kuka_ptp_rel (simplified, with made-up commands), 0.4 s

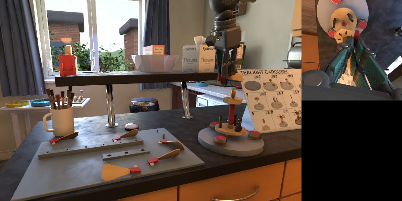R joints 161 54 18 121 102 80 -20, 594 -454 272, 4 -32 -95, 88 -44 19, 7. Torso joints 713. Base. Camera 293 206 311, 70 -68 -21, -69 -72 0

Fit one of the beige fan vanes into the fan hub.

PTP_REL {A1 8.05, A2 8.03, A3 -3.94, A4 1.89, A5 -5.11, A6 6.86, A7 -3.09}
GRIP(0.0)
